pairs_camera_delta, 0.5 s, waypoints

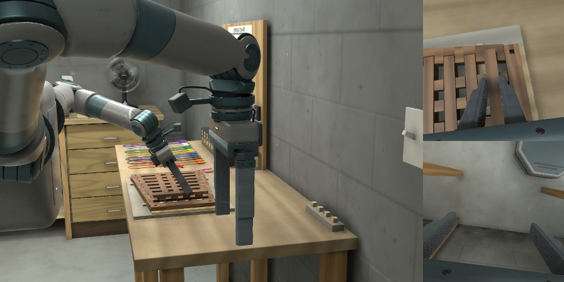R 34 128 835, 1 98 19, -21 -19 96, 128. L -81 157 1721, 50 82 27, 21 18 -96, 21. Base. Camera 550, -1 -98 -19

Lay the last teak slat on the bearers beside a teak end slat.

R: rotation rx=+0.0 ry=+0.0 rz=-0.1 | L: position x=+2 y=+10 z=+2 rotation rx=+0.1 ry=+0.4 rz=+0.6 grip=-21 | base forward=+0 left=+0 turn_left=+0.0
